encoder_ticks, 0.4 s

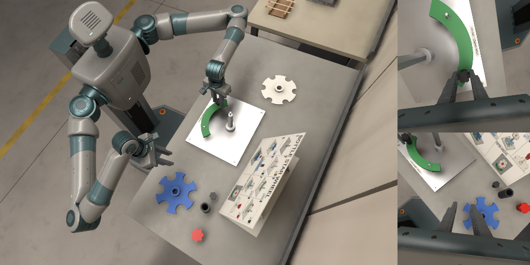R joints 72 57 -44 140 -87 100 39, 460 -233 200, 29 25 -92, 64 -77 0, 36. L joints 85 40 -82 126 -91 96 -13, 483 161 85, 0 0 -100, -99 13 0, 31. Torso joints 639. Base. Camera 834 -398 1204, -29 30 -91, 87 49 -12
2869,2697,1548,3644,1055,3184,2487,36,3013,2506,1119,3476,1017,3146,1904,31,639,0,0,2048

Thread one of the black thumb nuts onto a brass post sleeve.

2870,2696,1548,3643,1056,3185,2487,36,3013,2507,1121,3471,1023,3145,1250,21,639,0,0,2048
